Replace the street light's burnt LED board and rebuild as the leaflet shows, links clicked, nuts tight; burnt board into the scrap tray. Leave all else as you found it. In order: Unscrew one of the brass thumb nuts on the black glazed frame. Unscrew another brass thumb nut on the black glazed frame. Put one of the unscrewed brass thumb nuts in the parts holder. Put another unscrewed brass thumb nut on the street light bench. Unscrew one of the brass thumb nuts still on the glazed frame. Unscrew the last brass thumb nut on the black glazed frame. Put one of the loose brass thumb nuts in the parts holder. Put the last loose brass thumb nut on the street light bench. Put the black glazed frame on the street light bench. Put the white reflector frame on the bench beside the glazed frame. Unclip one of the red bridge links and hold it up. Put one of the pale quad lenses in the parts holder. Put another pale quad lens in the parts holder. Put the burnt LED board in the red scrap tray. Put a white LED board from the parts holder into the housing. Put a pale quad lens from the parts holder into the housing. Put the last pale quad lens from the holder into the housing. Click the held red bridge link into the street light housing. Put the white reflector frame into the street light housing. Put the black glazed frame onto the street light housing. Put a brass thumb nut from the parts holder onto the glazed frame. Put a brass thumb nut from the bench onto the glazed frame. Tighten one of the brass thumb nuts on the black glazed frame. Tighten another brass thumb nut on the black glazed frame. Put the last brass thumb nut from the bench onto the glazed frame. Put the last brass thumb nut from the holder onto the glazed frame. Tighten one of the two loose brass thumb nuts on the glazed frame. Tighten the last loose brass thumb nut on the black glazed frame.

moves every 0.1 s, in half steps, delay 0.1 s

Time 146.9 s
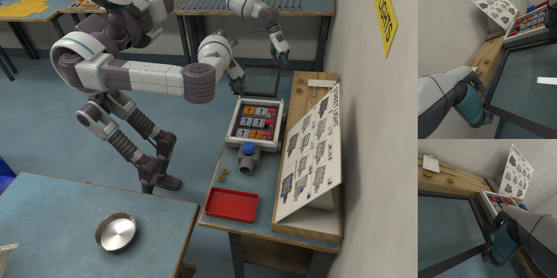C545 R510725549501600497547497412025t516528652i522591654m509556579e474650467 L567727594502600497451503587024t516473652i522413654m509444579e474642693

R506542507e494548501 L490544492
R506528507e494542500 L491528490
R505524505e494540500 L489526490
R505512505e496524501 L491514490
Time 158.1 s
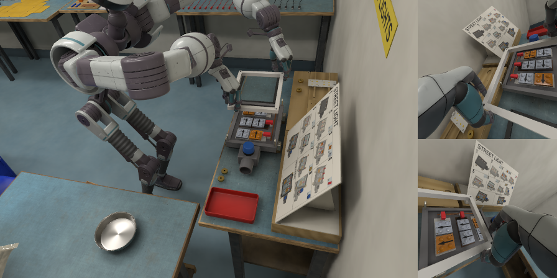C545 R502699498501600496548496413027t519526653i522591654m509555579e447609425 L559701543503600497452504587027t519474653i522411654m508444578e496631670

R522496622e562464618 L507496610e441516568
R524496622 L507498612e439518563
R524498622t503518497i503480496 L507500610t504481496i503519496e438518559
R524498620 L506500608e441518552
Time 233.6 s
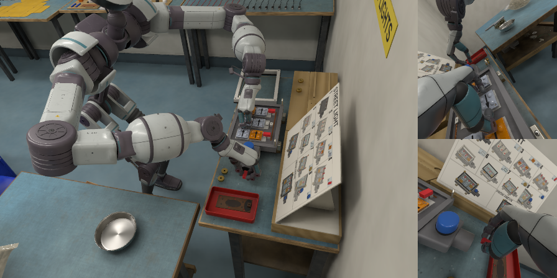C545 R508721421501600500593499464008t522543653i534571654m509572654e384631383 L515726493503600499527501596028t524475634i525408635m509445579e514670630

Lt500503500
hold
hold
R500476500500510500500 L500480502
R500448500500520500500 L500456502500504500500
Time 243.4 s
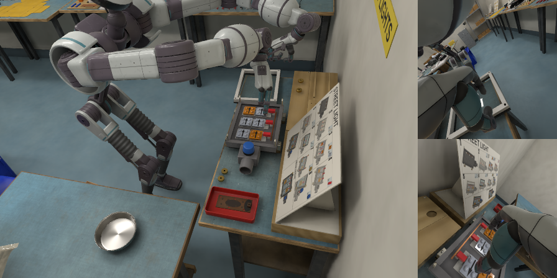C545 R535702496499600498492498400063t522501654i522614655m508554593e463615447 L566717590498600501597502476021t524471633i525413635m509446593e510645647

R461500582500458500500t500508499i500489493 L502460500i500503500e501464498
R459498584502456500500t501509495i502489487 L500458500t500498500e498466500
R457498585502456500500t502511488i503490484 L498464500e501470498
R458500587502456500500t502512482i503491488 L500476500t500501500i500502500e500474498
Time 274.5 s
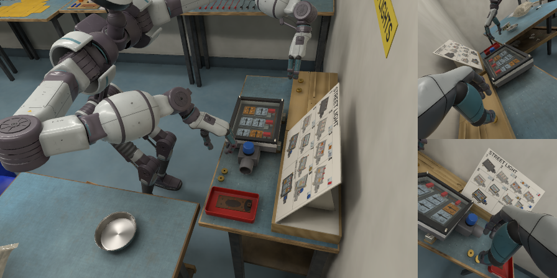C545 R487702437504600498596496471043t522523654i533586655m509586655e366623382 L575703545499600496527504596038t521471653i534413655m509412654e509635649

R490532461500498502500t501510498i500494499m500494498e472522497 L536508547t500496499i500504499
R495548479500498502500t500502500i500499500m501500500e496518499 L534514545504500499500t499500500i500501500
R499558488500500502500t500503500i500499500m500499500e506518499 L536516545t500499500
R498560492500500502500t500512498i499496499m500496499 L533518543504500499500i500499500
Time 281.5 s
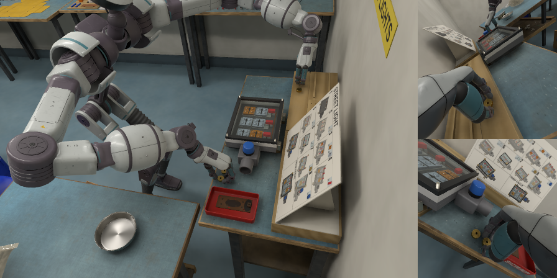C545 R485735429500600500596500472018t521537653i534576655m509576654e367637381 L588726561500600501528499596020t521464653i534426655m509422655e511645646

Rt502519494 Lt502482496i499505498m499509497
Rt501519494i498489497m500490496 Lt501483495i499506498
Li499508497m500508497
Lt501485495
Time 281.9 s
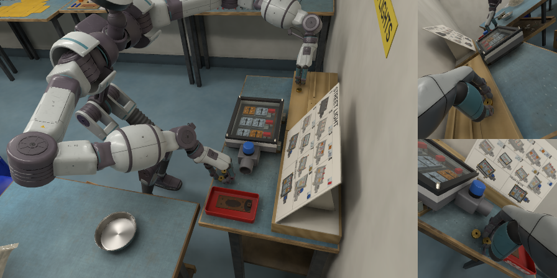C545 R485735429500600500596500472015t522540652i533576655m509576654e367638381 L588726561500600501528499596015t522461653i534425655m508425655e511645646

Lt501485496m500508497
Lt501484496i498508498
R500498500 L500498500
R500482500 L500482500500496500500t501483495i498509498m500509497
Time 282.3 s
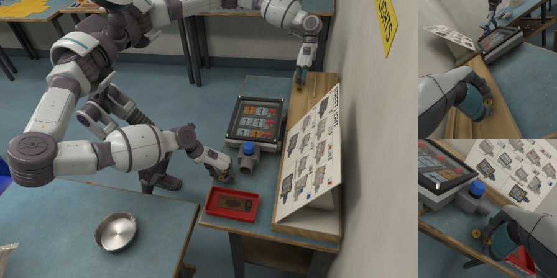C545 R485735429500600500596500472015t522540653i534575655m509576654e367637381 L588726561500600501528499596015t522461653i534425654m509425654e511645646

R500462500500498500500 L502464500500486500500
R500436500500494500500e479476499 L500440500500458500500t502482494i499509497
R498420500500490500500 L498428500500434500500m499510496
R498416500500488500500 L495430495498426499500t502480494i498510496m499510495e459444568
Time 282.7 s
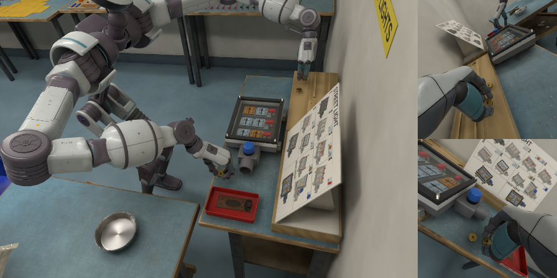C545 R485726429500600500597500475015t522540653i534575655m509576654e364635381 L588717560500600501507499600015t521461653i534425655m509425655e509641651

R498422500500488500500e476472502 L489448490498432499500t502479493m499511495e468448553
R502424500500490500500e480470503 L490456486500436500500i498510496e468446539
R507434511500490500500 L489464480500438500500e479446522
R507456527500490502500 L483480473500444500500e487450507
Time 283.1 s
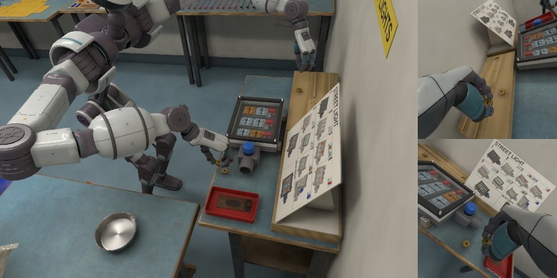C545 R485709429501600499598499482015t521540653i533575655m509576654e359629381 L587706558500600501459499591015t521460653i534426654m509425655e502630661

R510466541500490502500 L480488468500448498500e492456500
R513470544500490500500 L477492467500450498500e497476497
R512476547500490500500 L475496465500450498500e503500495
R514484554500490500500 L473498459500446500500e512520489
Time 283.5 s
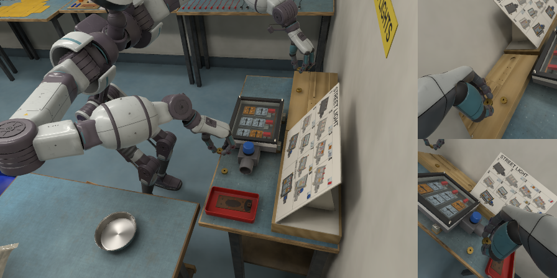C545 R487702437501600499599499490015t521540653i533575655m509576654e362625382 L582703552500600500428500570015t521460653i534426654m509425655e500621662

R516494564500490500500 L472498455500444500500e519528479
R517502568502490500500 L472502453502442500500e526522465
R517502570502490500500 L469502450501438498500e534506444
R518502574500488500500 L462500439501428498500e543490417
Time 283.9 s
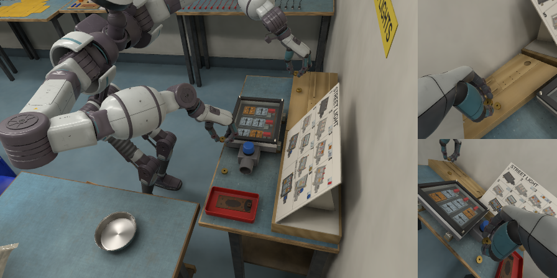C545 R490701449500600499600499496015t521540653i533575655m509576654e372622383 L577703544499600499409500540015t521460653i534426654m509425655e504626658

R517504578500488500500 L456498433502418500500e551478388
R514512565500490500500 L453502425502408501500e555478358
R511524543502492500500 L447504420502400501500e554488336
R505528519 L447506420504396501500e546502330
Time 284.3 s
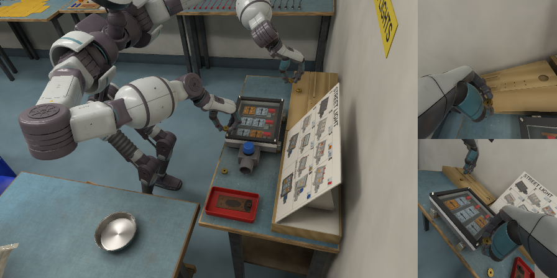C545 R494702465500600499600500505015t521540653i533575655m509576654e386619386 L567703529500600497403499475014t521460653i534426654m509425655e513622637

R501526506 L453504427504396501500e534506331
R498516500 L461512444507414502500e518494357
R500506500 L472522464505440503500e506482391
R500500502 L485528483505468503500e501486436
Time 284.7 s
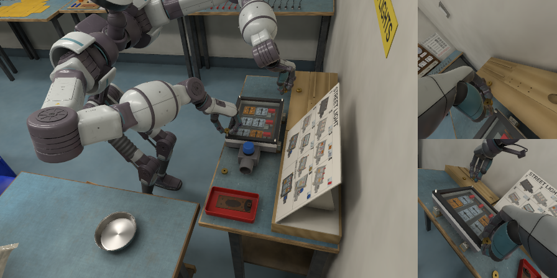C545 R494707467500600500600500506015t521540653i533575655m509576654e389621386 L559704517501600498436499423015t521460653i534426654m509425655e519622606

L495526495502486501500e500492465
L500516500e498488484
Le499492494
hold
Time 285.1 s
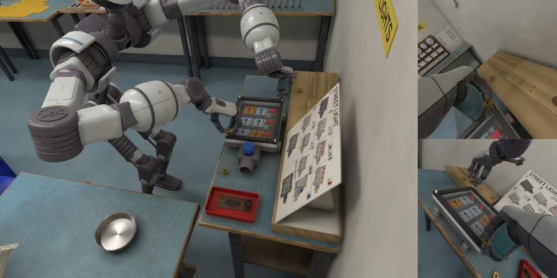C545 R494707467501600500600499506015t521540653i533575655m509576654e389621386 L557709515501600500448500414014t521460653i534426654m509425655e519620597

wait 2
L500500500
hold
Rt500518494i498489496
R498504500 L500504500
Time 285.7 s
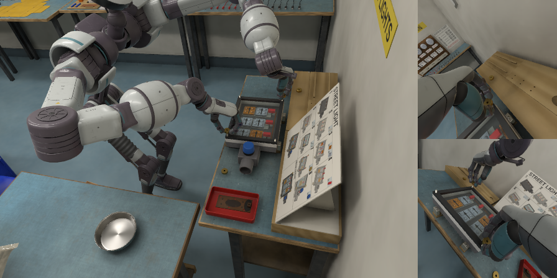C545 R494707467501600500600499506015t521540653i533575655m509576654e389621386 L557709515501600500448500414014t521460653i534426654m509425655e519619596

R498508500 L500508500
R498510500 L500510500
R500510500 L500510500
R500510500 L500510500
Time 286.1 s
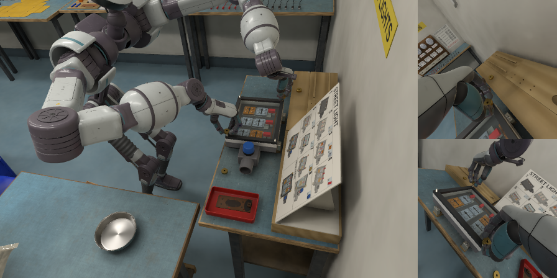C545 R494708467501600500600499506015t520540652i533575654m509576654e389622386 L557710515501600500448500414014t521460653i534426654m509425655e519620596

R500508500 L500508500
L500504500
R500502500
hold
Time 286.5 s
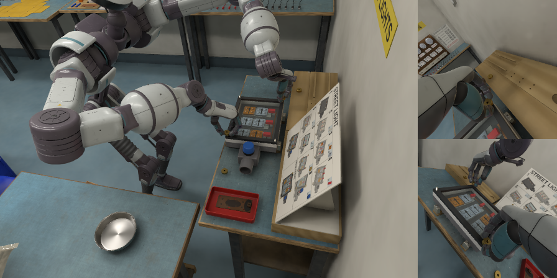C545 R494710467501600500600499506015t520540652i533575654m509576654e390623386 L557712514500600500448500414015t521460653i534426654m509425655e520621596

hold
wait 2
Rt503518494 L499500502
hold
hold
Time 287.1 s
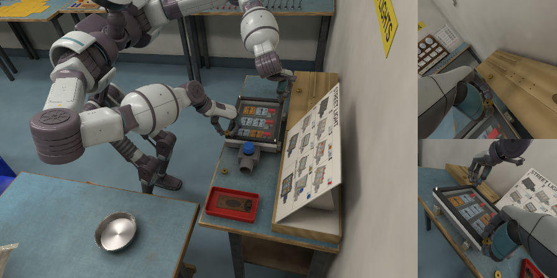C545 R494710467501600500600499506015t520540652i533575654m509576654e390623386 L557712515501600500448500414015t521461653i534426654m509425655e520621596

hold
R500502500 L500502500500502502500
R500504500500506500500 L500504500500510502500
R500504500500536500500 L500504502500540500500
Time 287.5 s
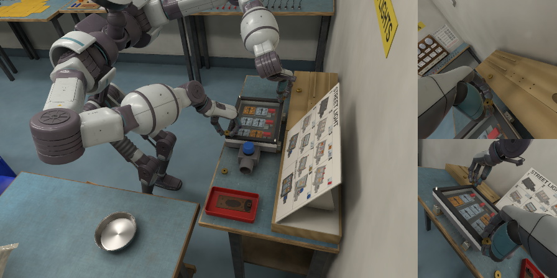C545 R494711467501600500600499506015t521539652i533575654m509575654e390623386 L557713514500600500447500415015t521461653i534426654m509425654e520621596

R498502500498568500500e554504518 L499500502500574500500e495480561
R500502502498588500500 L499502502500598500500e489474587
R501502504498598500500 L501502504498608500500e485482605
R500502502498602500500 L501502504498612500500e481492614
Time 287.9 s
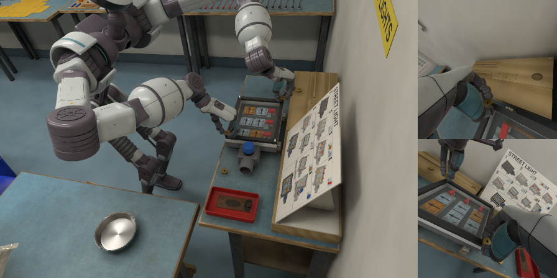C545 R494711467501600501594499466015t521539652i533575654m509575654e399624389 L557713515500600501415500447014t522461653i534426654m509426654e519618606

R500502502497602503500 L500502502498612500500e476498619
R500502502497598503500 L500502502496608501500e475504605
R502502501497590503500 L500500502496600501500
R502502501497584503500e581464562 L500500502496590501500e479510571
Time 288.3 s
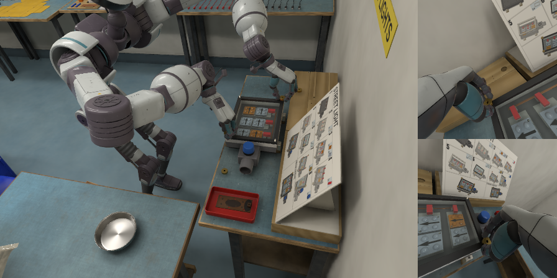C545 R494711467502600501540500408015t521539652i533575654m509575654e420625398 L556713515500600502405499533014t522461653i534426654m509426654e515617628

R500502502499578502500e571424571 L500502500496576501500e484496543
R500500502499572502500e558428566 L499502502496566501500e487482524
R502500500499570504500e547454554 L500502500496560501500
R502500500499572504500e541470548 L500502500499556502500t502480494i497511497
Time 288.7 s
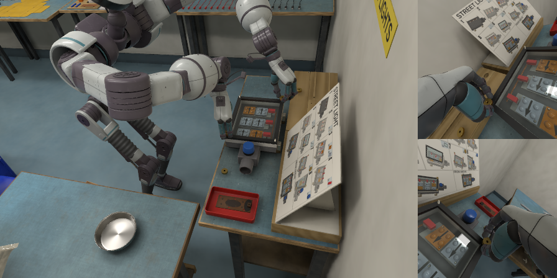C545 R495711467502600500487501401015t521539652i533575654m509575654e434615410 L556713515501600501436500576014t522460653i534425654m509425654e511615637

R502500500499574502500e531488534 L500500500499552502500
R502500500500576500500 L500500500498550500500e505558519
R500502500500578500500 L500502500498552500500e508594525
R500502500500580502500e509518502 L500502500499556502500e510600514
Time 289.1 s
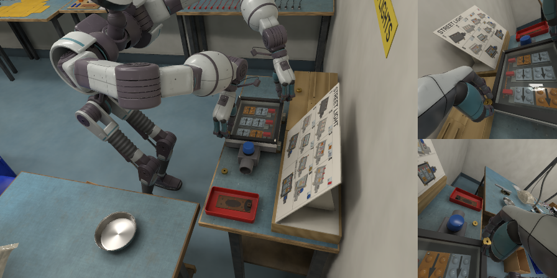C545 R495711467501600500443501418015t521539652i533574654m509575654e440612417 L557713515501600500464500593015t522461653i534425655m509426654e511620640

R502502500500580502500 L500502500499560502500
R501502498502578501500 L500502500500564502500
R500500498502578500500 L500502500500570502500
R500502498502580500500 L500502500500580502500e522538441
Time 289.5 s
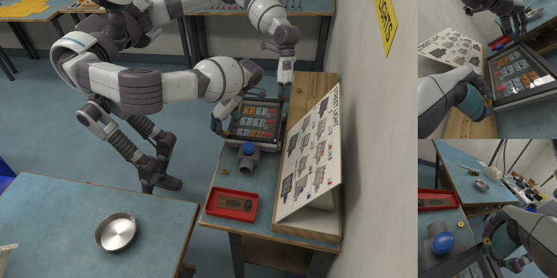C545 R495711467501600500405501468015t521539652i533574654m509575654e441617416 L557713515501600500512500599015t522460653i534425655m509425654e513637640

R501502498502582500500 L500502500500588502500
R501500498502590500500 L500502500502598500500e529524400
R500502498502598500500e451526452 L500502498504606499500
R500502498502600500500 L500502498504610499500e524504374
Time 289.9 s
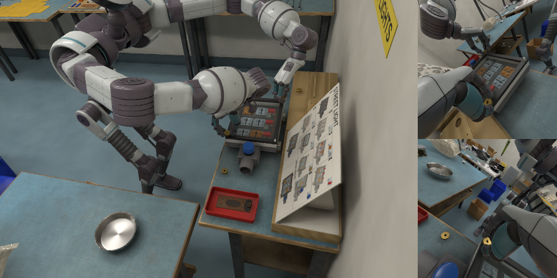C545 R495711467501600499402501521015t521539652i533574654m509575654e435620410 L557713515501600499563500577015t522460653i533425655m509425654e518644626

R500502498502600500500 L498502499504612501500e517488370
R500502498502602500500 L498502499504612499500e511482378
R500502498503602497500 L500502498506612499500e503480388
R497502497503602495500 L498502499505612497500
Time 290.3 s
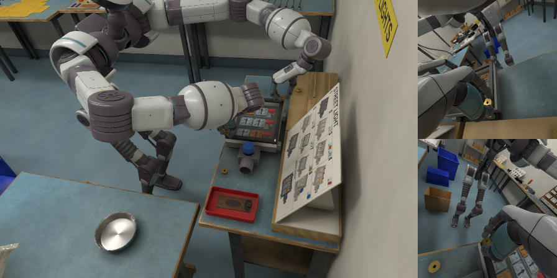C545 R494711467499600499449501586015t521539652i533574654m509575654e422622400 L557713515500600498600500498015t522461653i533426654m509426654e521643602

R500502498501596498500 L500502498505604497500t501479493m500509496e496460427
R500500498503562497500 L500502500506566499500e496458451
R500500498503524497500 L500500500506526499500
hold
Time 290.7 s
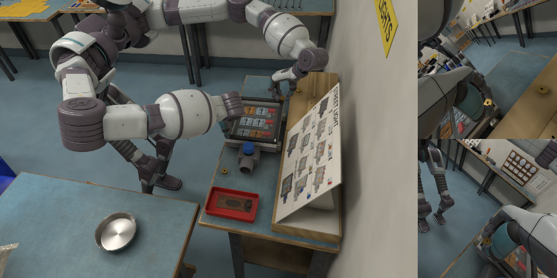C545 R494711467500600500502500600015t521539652i533574654m509575654e406620392 L557713515500600499581500442015t522462653i533426654m509427654e521638587

hold
R500502500500498498500t502514496i499492497m500493497 Lt500484495i499508497m500506497
R500502502t500505499i500497499m500498499 L498502500500498498500t500494499i500503499m500502499
R500500502500496500500t500499500i500501500m500501500 L499502502500496500500t501500500i500499500m499500500
